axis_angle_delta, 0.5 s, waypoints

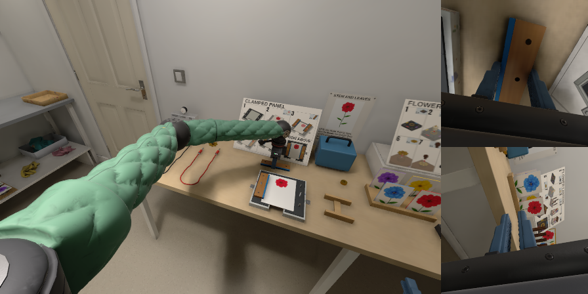R 557 -366 26, 100 6 -1, 1 0 100, 12. L 946 101 14, 0 0 -100, 100 7 0, 41. Base. Head 25 35. Camera 140 35 663, 74 35 -58, 42 -91 0

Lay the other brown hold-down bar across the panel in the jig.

right position: 0.0 0.0 0.0; rotation: 0.59 0.70 -0.41 0.2
left position: -1.1 -1.0 4.8; rotation: 0.00 -0.01 -1.00 8.0; gripper: 3.0
base: 0.0 0.0 0.0
